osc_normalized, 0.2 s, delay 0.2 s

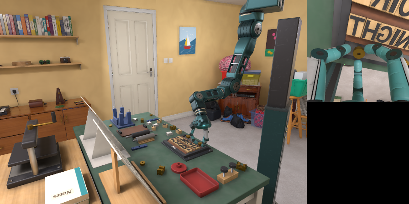R 175 394 38, 0 0 -100, 81 -59 0, 33, tips 0 -25 153, 21 12 152, -22 13 153. Base. Camera -230 1276 526, 62 -74 -26, -77 -64 -3

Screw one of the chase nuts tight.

[-0.001, -0.003, -0.011, 0.000, 0.000, 0.000, 0.59, 0.000, 0.009, -0.002, -0.008, -0.004, 0.003, 0.003, -0.008, 0.000, 0.000, 0.000, 0.000]
